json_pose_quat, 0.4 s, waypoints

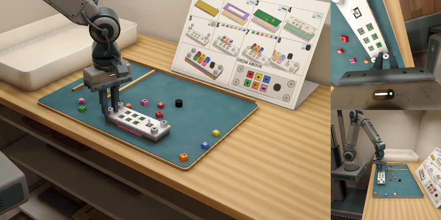R 408 -160 831, -1 1 -100, -99 14 1, 17. Camera -167 -991 1428, 58 63 -52, 73 -68 0
{"arm": {"position": [0.408, -0.160, 0.831], "rotation": [0.000, 0.654, -0.757, -0.005], "gripper": 0.017}}

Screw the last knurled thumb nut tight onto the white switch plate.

{"arm": {"position": [0.407, -0.160, 0.832], "rotation": [0.001, 0.208, -0.978, -0.001], "gripper": 0.014}}
